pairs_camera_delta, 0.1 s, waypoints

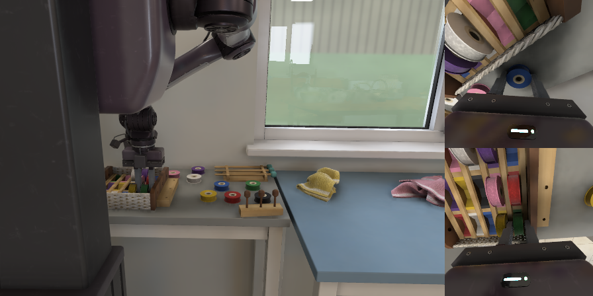R -227 118 912, -2 96 27, 100 2 -1, 24. L -295 86 1152, 10 92 39, -75 -19 63, 50. Camera 411, 1 -96 -27

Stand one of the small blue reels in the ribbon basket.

R: position x=+0 y=-19 z=-5 rotation rx=+0.3 ry=-0.1 rz=+0.1 | L: position x=+0 y=-14 z=-4 rotation rx=-0.1 ry=+0.1 rz=-0.4 grip=-10
